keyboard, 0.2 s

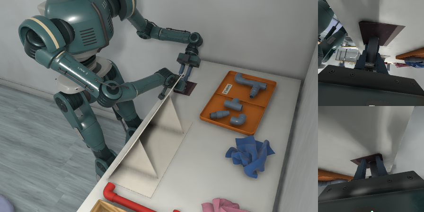R 41 929 1166, 31 80 52, -86 0 51, 28. L 59 887 1207, -37 65 -66, 84 -6 -54, 26. Base. Camera 1726, -5 66 75, 100 7 0

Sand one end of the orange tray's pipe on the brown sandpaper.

L> d15 r3 w25 i1 j2 x25
